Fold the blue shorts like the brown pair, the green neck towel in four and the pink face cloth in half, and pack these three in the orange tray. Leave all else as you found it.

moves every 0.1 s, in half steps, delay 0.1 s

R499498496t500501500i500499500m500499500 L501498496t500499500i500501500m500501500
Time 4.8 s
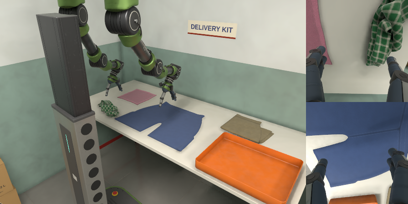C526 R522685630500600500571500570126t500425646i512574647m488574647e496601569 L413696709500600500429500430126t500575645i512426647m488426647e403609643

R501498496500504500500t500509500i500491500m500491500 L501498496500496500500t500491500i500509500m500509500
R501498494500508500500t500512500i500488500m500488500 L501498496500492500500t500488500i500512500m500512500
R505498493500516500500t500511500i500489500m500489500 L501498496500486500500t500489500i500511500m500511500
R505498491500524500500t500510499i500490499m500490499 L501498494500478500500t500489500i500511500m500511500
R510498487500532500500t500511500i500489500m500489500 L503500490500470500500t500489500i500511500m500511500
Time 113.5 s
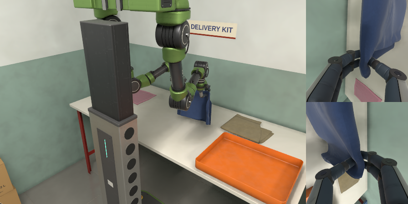C526 R588666621544574550549433556003t500490641i512511645m488510647e532635530 L550666654544574550451567444002t500525643i512505644m488505644e462635594

hold
hold
hold
hold
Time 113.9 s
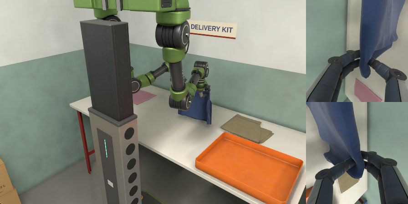C526 R589666621544574550549433556003t500490641i512511645m488510647e532635530 L550666654544574550451567444002t500525643i512505644m488505644e462635594

hold
hold
hold
hold
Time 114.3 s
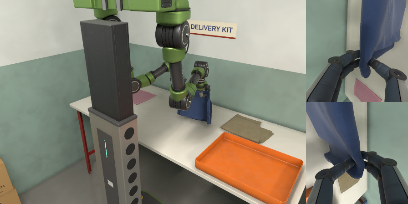C526 R589666621544574550549433556003t500490641i512511645m488510647e532635530 L550666654544574550451567444002t500525643i512505644m488505644e462635594

hold
hold
hold
hold
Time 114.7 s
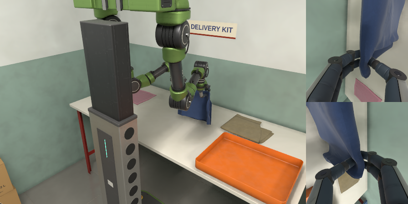C526 R589666621544574550549433556003t500490641i512511645m488510647e532635530 L550666654544574550451567444002t500524643i512505644m488505644e462635594

hold
hold
hold
hold
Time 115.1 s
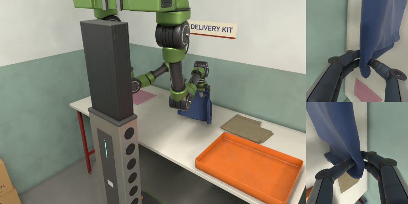C526 R589666621544574550549433556003t500490641i512511645m488510647e532635530 L550666654544574550451567444002t500525643i512505644m488505644e462635594

hold
hold
hold
hold
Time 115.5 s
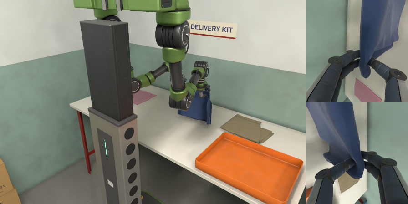C526 R589666621544574550549433556003t500490641i512511645m488510647e532635530 L550666654544574550451567444002t500525643i512505644m488505644e462635594

hold
hold
hold
hold
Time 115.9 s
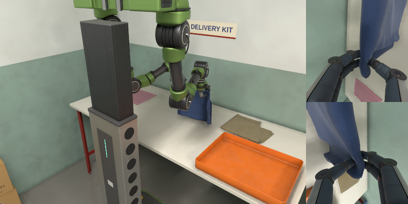C526 R589666621544574550549433556003t500490641i512511645m488510647e532635530 L550666654544574550451567444002t500525643i512505644m488505644e462635594

hold
hold
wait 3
R498504498 L498504498
R498510498 L498510498
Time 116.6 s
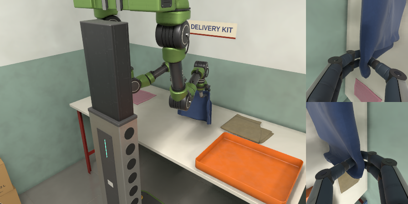C526 R589666621544574550549433556003t500490641i512511645m488510647e532635530 L550666654544574550451567444002t500525643i512505644m488505644e462635594

R497518496 L497520496
R493524493 L493526493
R489532489 L489532491
R486536486 L486534486
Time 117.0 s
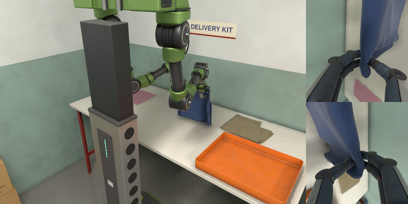C526 R588669621544575550549433556003t500490641i512511645m488510647e532635529 L550669653544574550451567444002t500525643i512505644m488505644e461636593

R479534477 L478532479
R475526473 L473528472
R470520466502500498500 L470520468502500498500
R470516466 L470516466
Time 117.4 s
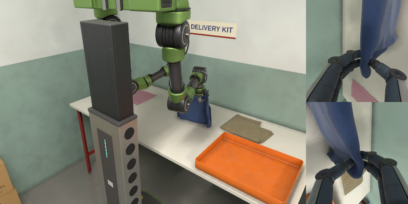C526 R585675618544575550549433556003t500490641i512511645m488510647e529637525 L547675651544574550451567444002t500524643i512505644m488505644e457637590

R468516464 L470514464
R470516464502500498500 L468516464502500498500
R470516464 L468518466
R470516466502500498500 L470518466502500496500
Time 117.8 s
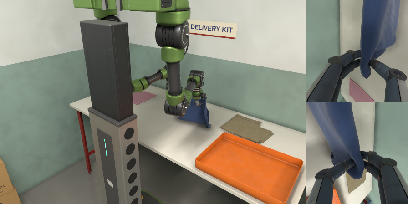C526 R581678612544574551548432556003t500490641i512511645m488510647e525638517 L542678645545573551452568445002t500524643i512505644m488505644e450638586

R470516466502500498500 L470518466
R470516466502500496500 L468516466502500496500
R472516468 L472514468
R476514471502500498500 L475514473502500498500
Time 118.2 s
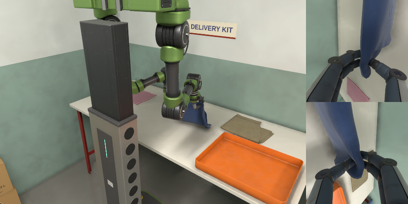C526 R576681607545572552547431555003t500490641i512511645m488510647e522639510 L537681639546572552453570446002t500524643i512505644m488505644e443639582

R481510477 L480510479
R486508484 L486508484
R491504491 L491504491
hold
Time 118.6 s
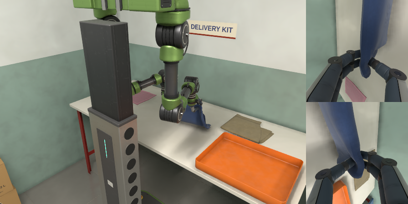C526 R572683603546572553547430554003t500490641i512511645m488510647e519639505 L534683635547571553454570446002t500524643i512505644m488505644e438639580

hold
hold
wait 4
R495502493 L495502493
R491506489502500498500 L489506489502500498500
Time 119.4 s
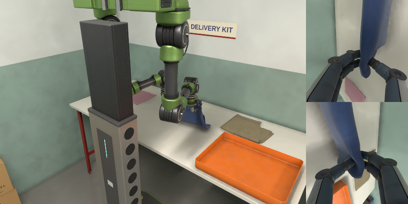C526 R572683602546572553547430554003t500490641i512511645m488510647e519639504 L534683635547571553454570446002t500524643i512505644m488505644e437639580

R484512482 L484512482
R479516477 L479516477
R474522470 L473522472
R472526466 L470528468
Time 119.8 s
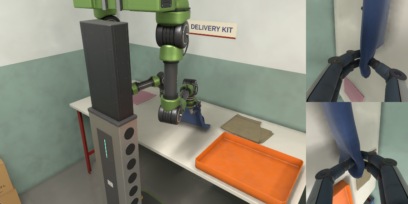C526 R570686600546571553546429554003t500490641i512511645m488510647e517639501 L531686632547570554454571447002t500524643i512505644m488505644e434639578

R470532464502500498500 L468532466502500500500
R470532466 L470534466502500498500
R470534466 L470534468
R470536466500500500500 L470536468500500500500
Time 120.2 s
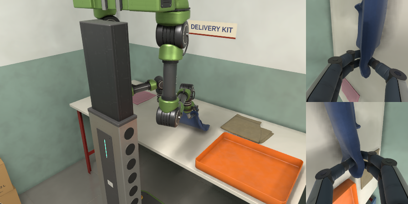C526 R565691594547570554546429553003t500490641i512511645m488510647e515639494 L527691627547569554454572448002t500524643i512505644m488505644e428639576

R472536466498500502500 L472536468498500502500
R472538468 L472538468
R474538470498500502500 L472538470498502502500
R474540470498500502500 L472540470498502502500
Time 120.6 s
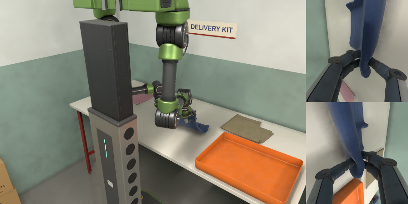C526 R560697589546571553546429554003t500490641i512511645m488510647e513638489 L522697622547570554454571447002t500524643i512505644m488505644e423638575

R474540470498500504500 L473540472496500503500
R476540471496500503500 L475540473496500503500
R477542473493500505500 L477542475493500505500
R479542475491500507500 L477544475491500507500
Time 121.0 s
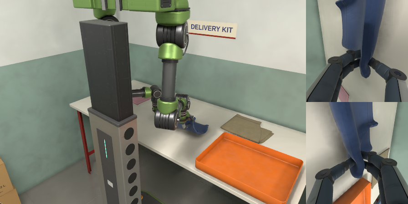C526 R556705584545573552547431555003t500490641i512511645m488510647e512637485 L518705617546572552453569446002t500524643i512505644m488505644e419637575

R481544477491500509500 L479546477489500509500
R480544479491500511500 L480546479489500511500
R484542482491500509500 L484542482491500509500
R486538484491500509500 L486536484491500507500
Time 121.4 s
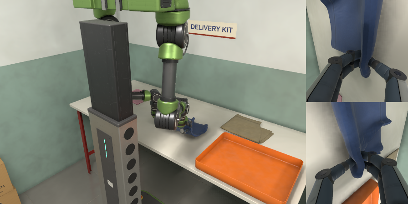C526 R553712580541578548551437559004t500490641i512511645m488510647e512637484 L514713613542577548449563442002t500524643i512505644m488505644e419637575

R489528489493500505500 L489528489493500505500
R491520491495500505500 L491522493495502505500
R495512493 L495512495
R497506496498500502500
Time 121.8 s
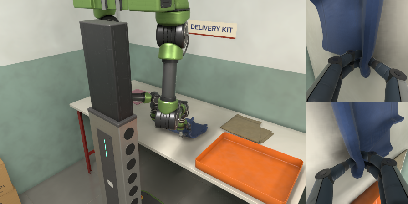C526 R551717578539581545553441561004t500490641i512511645m488510647e513637486 L513718611539580545447560439002t500525643i512505644m488505644e420637575

hold
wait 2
R498498498t500517492m500479490 L498498498t500480493i500514491m500514491
R498496498t500506497i500494496m500490494 L497496496t500488497i500501497m500501497
R497496496t500486503i500513501m500512500 L495494495t500504501i500476503m500476503
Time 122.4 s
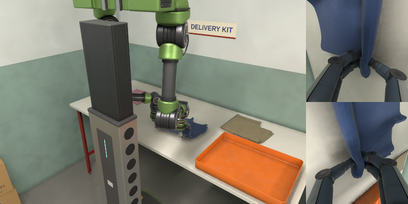C526 R551718578538581544553442561004t500490641i512511645m488510647e513637486 L513718611539581544447559439002t500525643i512505644m488505644e421638575

R497496496t500471504i500526501m500527500 L495494495t500515503i500463503m500463503
R495496493t500469503i500529501m500531500 L495494495t500519503i500459502m500458502
R495494495i500519501m500522500 Li500472500m500471500
R495496495t500492500m500510499 L497496496t500506500i500486499m500486499
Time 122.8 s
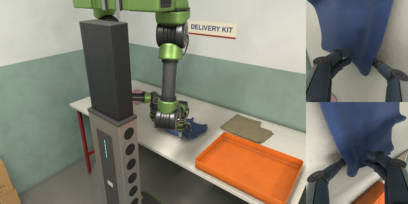C526 R550717578538581544553442561048t500467645i512532646m488531647e513637485 L512717611539581544447559440045t500536645i512473648m488474647e420637575

R497496496m500502500 L497494496
R497496496 L495494495
R497494496 L495494495
R495494495 L495496495
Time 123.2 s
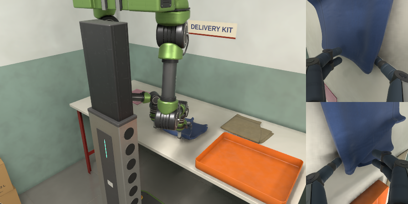C526 R550717577538581544553442561065t500458645i512540647m488540646e513637484 L511717610539581544447559440065t500542646i512460647m488460646e419637575

L497496496
R497496496 L497496496
R497496496 L497494496
R497496496 L497494496
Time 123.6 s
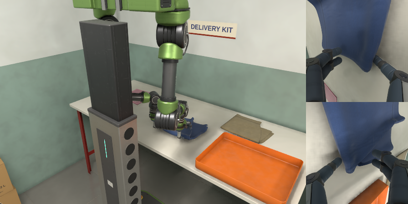C526 R549716576538581544553442561064t500458645i512540647m488540647e512637484 L511716609539581544447559440065t500542646i512460647m488460646e418637575

R495496495 L497494496
hold
hold
hold
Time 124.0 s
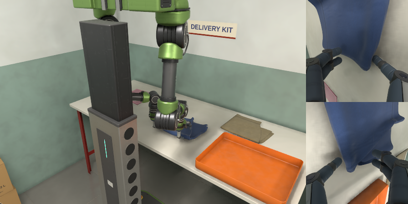C526 R549716576538581544553442561064t500458645i512540647m488540647e512636483 L510715609539581544447559440065t500542646i512460647m488460646e417637575

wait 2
R497490496 L495490495
R493480491 L491480491
R488466486 L486466486
R484456484 L484456484498498500500
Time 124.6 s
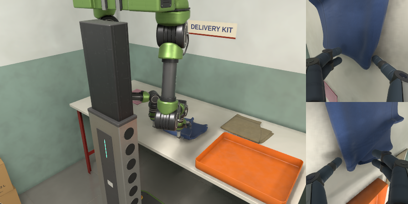C526 R548714575538581544553442561064t500458645i512540647m488540647e512636482 L510714608539581544447559440065t500542646i512460647m488460646e416637575

R486446486499508506500 L485446488494492501500
R491442491498518512500 L489442493488484500500
R498440498497526520500 L492442501482476502500
R502444498497532524500 L493446507476470501500
